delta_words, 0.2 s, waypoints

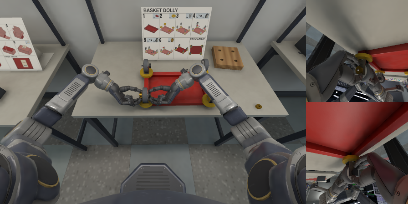R -7 512 370, -100 0 -2, 1 90 -43, 27, tips 15 26 124, 24 68 125, 6 68 125, -10 40 66, -21 39 59. L -69 512 369, 100 1 3, -1 -87 49, 27, tips 15 -26 124, 23 -69 125, 6 -67 125, -10 -40 66, -22 -39 59. Base. Head 0 57. Camera 597, 0 84 54, 100 0 0

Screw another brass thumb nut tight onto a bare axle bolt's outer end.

R left 2 up 1 tipleft 1 close 7t500500500i500495500m500495500r500500500l500501499 L right 1 up 1 tipaway 0 close 5t500501500i500507500m500504500r500501499l500500500 B500499500 E501497
